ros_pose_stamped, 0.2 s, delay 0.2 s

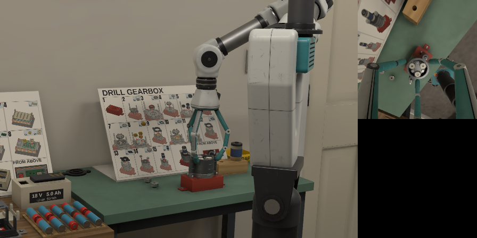R 279 -413 93, 0 0 -100, -78 62 0, 73, tips 0 -43 200, 37 22 199, -37 22 199. Base. Camera -153 1188 500, 30 -94 -18, -95 -31 4
pose: {position: {x: 0.2785, y: -0.4128, z: 0.0932}, orientation: {x: -0.435, y: 0.900, z: -0.001, w: 0.000}}
gripper: {position: 0.0728}
thumb: {thumb_x: 0.0000, thumb_y: -0.0429, thumb_z: 0.1997}
index: {index_x: 0.0366, index_y: 0.0218, index_z: 0.1989}
middle: {middle_x: -0.0370, middle_y: 0.0219, middle_z: 0.1990}
base: {forward: 0.0000, left: 0.0000, turn_left: 0.000}

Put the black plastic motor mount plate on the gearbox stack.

pose: {position: {x: 0.2783, y: -0.4126, z: 0.1355}, orientation: {x: -0.435, y: 0.900, z: -0.001, w: 0.000}}
thumb: {thumb_x: 0.0000, thumb_y: -0.0428, thumb_z: 0.1997}
index: {index_x: 0.0368, index_y: 0.0222, index_z: 0.1990}
middle: {middle_x: -0.0369, middle_y: 0.0222, middle_z: 0.1991}
